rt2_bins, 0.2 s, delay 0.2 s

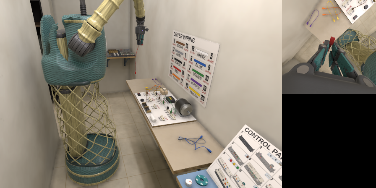R 473 297 1273, 1 0 -100, -74 -68 0, 11. Base. Camera 442 -1426 1589, 3 89 -45, 100 -2 3

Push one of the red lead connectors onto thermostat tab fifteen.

0 128 128 128 128 128 128 235 128 128 128
